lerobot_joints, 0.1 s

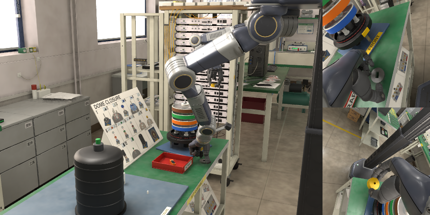R joints 54 86 -105 66 111 -107 -149, 410 -364 287, 0 0 -100, -95 32 0, 24, tips 15 25 124, 24 64 125, 6 64 125, -10 43 56, -22 42 51. L joints 15 56 -143 76 -19 -24 116, 336 -19 6, -10 -9 -99, -68 73 0, 30, tips 16 -16 107, 16 -78 108, 7 -44 74, -10 -41 66, -21 -39 60. Torso joints 770. Base. Camera -111 1341 611, 42 -87 -25, -90 -44 0
{"right_j1.pos": 54.1, "right_j2.pos": 86.0, "right_j3.pos": -104.8, "right_j4.pos": 65.8, "right_j5.pos": 111.1, "right_j6.pos": -107.0, "right_j7.pos": -149.1, "right_grip.pos": 25, "right_thumb_x.pos": 14.8, "right_thumb_y.pos": 25.0, "right_thumb_z.pos": 124.0, "right_index_x.pos": 23.7, "right_index_y.pos": 63.5, "right_index_z.pos": 125.0, "right_middle_x.pos": 6.0, "right_middle_y.pos": 63.7, "right_middle_z.pos": 125.3, "right_ring_x.pos": -10.5, "right_ring_y.pos": 43.1, "right_ring_z.pos": 56.1, "right_little_x.pos": -21.9, "right_little_y.pos": 41.9, "right_little_z.pos": 50.9, "left_j1.pos": 15.2, "left_j2.pos": 56.0, "left_j3.pos": -143.0, "left_j4.pos": 76.0, "left_j5.pos": -18.8, "left_j6.pos": -24.2, "left_j7.pos": 115.6, "left_grip.pos": 31, "left_thumb_x.pos": 15.9, "left_thumb_y.pos": -16.1, "left_thumb_z.pos": 107.1, "left_index_x.pos": 15.8, "left_index_y.pos": -78.2, "left_index_z.pos": 107.7, "left_middle_x.pos": 6.5, "left_middle_y.pos": -43.9, "left_middle_z.pos": 74.1, "left_ring_x.pos": -10.1, "left_ring_y.pos": -40.7, "left_ring_z.pos": 65.9, "left_little_x.pos": -21.4, "left_little_y.pos": -39.0, "left_little_z.pos": 59.7, "t1.pos": 770.1, "forward.pos": 0.0, "left.pos": 0.0, "turn_left.pos": 0.0}

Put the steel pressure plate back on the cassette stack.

{"right_j1.pos": 54.1, "right_j2.pos": 86.0, "right_j3.pos": -104.8, "right_j4.pos": 65.7, "right_j5.pos": 111.0, "right_j6.pos": -106.9, "right_j7.pos": -149.2, "right_grip.pos": 9, "right_thumb_x.pos": 17.1, "right_thumb_y.pos": 41.9, "right_thumb_z.pos": 120.0, "right_index_x.pos": 21.9, "right_index_y.pos": 52.6, "right_index_z.pos": 121.3, "right_middle_x.pos": 5.8, "right_middle_y.pos": 57.7, "right_middle_z.pos": 122.9, "right_ring_x.pos": -10.7, "right_ring_y.pos": 43.4, "right_ring_z.pos": 56.0, "right_little_x.pos": -21.4, "right_little_y.pos": 41.9, "right_little_z.pos": 50.8, "left_j1.pos": 16.2, "left_j2.pos": 53.4, "left_j3.pos": -141.6, "left_j4.pos": 73.5, "left_j5.pos": -19.7, "left_j6.pos": -23.0, "left_j7.pos": 113.5, "left_grip.pos": 31, "left_thumb_x.pos": 15.7, "left_thumb_y.pos": -15.5, "left_thumb_z.pos": 107.1, "left_index_x.pos": 15.6, "left_index_y.pos": -78.5, "left_index_z.pos": 107.6, "left_middle_x.pos": 6.5, "left_middle_y.pos": -43.9, "left_middle_z.pos": 73.4, "left_ring_x.pos": -10.1, "left_ring_y.pos": -40.8, "left_ring_z.pos": 65.5, "left_little_x.pos": -21.2, "left_little_y.pos": -39.2, "left_little_z.pos": 59.4, "t1.pos": 770.8, "forward.pos": 0.1, "left.pos": -0.1, "turn_left.pos": 0.0}
